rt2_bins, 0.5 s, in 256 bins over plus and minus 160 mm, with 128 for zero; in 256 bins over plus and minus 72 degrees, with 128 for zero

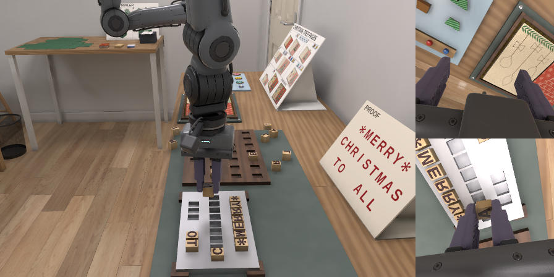R 86 -542 88, 0 0 -100, -86 50 0, 21. L 395 242 148, 0 0 -100, 0 -100 0, 94. Base. Camera -122 -1081 465, 32 84 -43, 93 -36 -1

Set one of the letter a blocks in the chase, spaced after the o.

0 104 123 112 128 128 143 222 128 128 128 128 128 128 0 128 128 128
